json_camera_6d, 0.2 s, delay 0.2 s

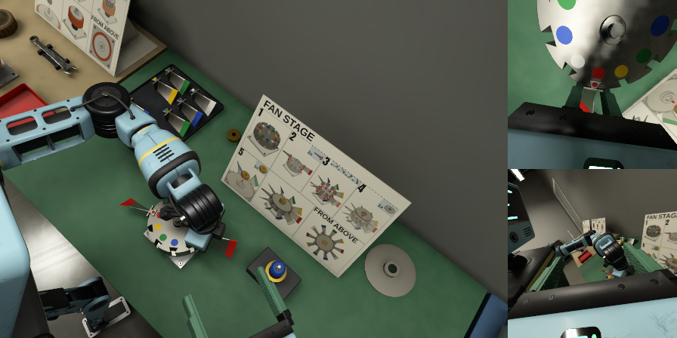R -39 177 538, -44 -79 43, 83 -18 52, 110. L -112 172 916, -2 46 89, 38 -81 44, 31. Base. Camera 1828, 9 -45 -89
{"right": {"position": [-0.039, 0.177, 0.538], "rotation": [0.334, -0.588, -0.736, 0.832, -0.184, 0.524], "gripper": 0.110}, "left": {"position": [-0.112, 0.172, 0.916], "rotation": [-0.924, -0.348, 0.159, 0.382, -0.815, 0.437], "gripper": 0.031}, "base": [0.000, 0.000, 0.000]}

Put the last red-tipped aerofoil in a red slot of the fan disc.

{"right": {"position": [-0.039, 0.178, 0.538], "rotation": [0.334, -0.588, -0.737, 0.832, -0.184, 0.524], "gripper": 0.110}, "left": {"position": [-0.113, 0.172, 0.915], "rotation": [-0.924, -0.348, 0.158, 0.382, -0.815, 0.436], "gripper": 0.046}, "base": [0.000, 0.000, 0.000]}
